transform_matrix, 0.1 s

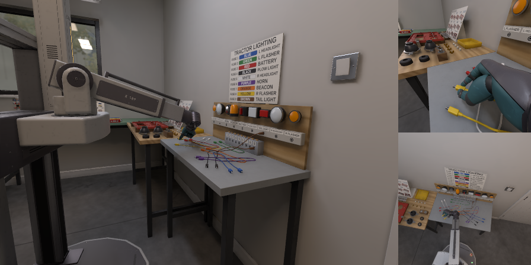R 512 397 824, -49 40 -78, 54 84 9, 0, tips 15 37 122, 16 59 122, 6 33 78, -8 28 69, -16 30 60. Base. Camera 334 -853 1074, 23 96 -17, 97 -23 2
matrix: -0.686 0.541 -0.487 0.512 0.379 0.836 0.396 0.397 0.621 0.087 -0.779 0.824; gripper: 0.000; thumb: 0.015 0.037 0.122; index: 0.016 0.059 0.122; middle: 0.006 0.033 0.078; ring: -0.008 0.028 0.069; little: -0.016 0.030 0.060
base: 0.000 0.000 0.000

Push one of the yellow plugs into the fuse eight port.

matrix: -0.642 0.613 -0.459 0.533 0.436 0.786 0.439 0.392 0.630 0.082 -0.772 0.869; thumb: 0.017 0.048 0.118; index: 0.017 0.052 0.120; middle: 0.007 0.032 0.074; ring: -0.008 0.028 0.065; little: -0.016 0.031 0.058
